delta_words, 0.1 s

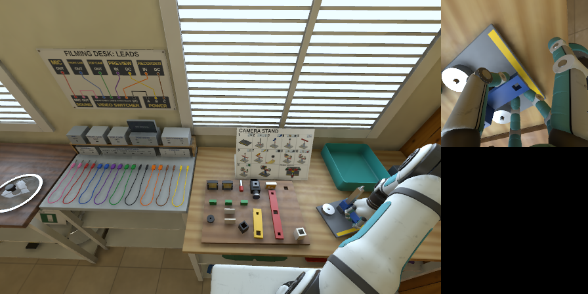R 630 878 388, 2 100 -2, -97 1 -25, 37, tips 0 -28 147, 89 -29 145, 14 22 146, -13 22 146, -100 -33 140. Base. Camera 1722, 0 71 70, 100 0 0

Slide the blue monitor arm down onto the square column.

R up 1 tipaway 0 open 2t500500499i502499499m502501500r498501500l499500500 B500500500
